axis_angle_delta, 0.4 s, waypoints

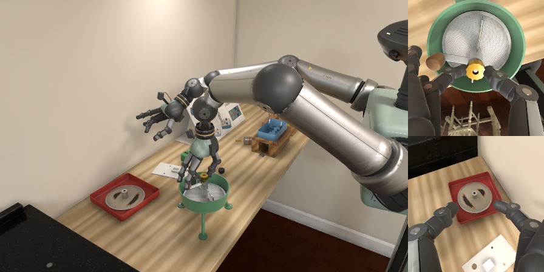R 832 46 238, 43 69 -58, 86 -51 4, 50, tips 0 -35 145, 23 102 129, 0 33 146, -23 103 129. L 584 139 176, 1 1 -100, -58 -81 -1, 20, tips 0 19 144, 23 -79 145, 0 -18 146, -23 -78 145. Camera 250 918 771, 35 -81 -47, -92 -39 -1

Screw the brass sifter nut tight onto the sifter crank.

right position: 0.0 0.0 0.0; gripper: 5.0; thumb: 0.0 0.0 0.0; index: 0.0 -0.1 0.0; middle: 0.0 0.0 0.0; ring: 0.0 -0.1 0.0
left position: 0.0 0.0 0.1; rotation: -0.01 0.02 1.00 6.0; gripper: 2.3; thumb: 0.0 0.2 0.0; middle: 0.0 -0.1 0.1; ring: 0.0 0.0 0.0
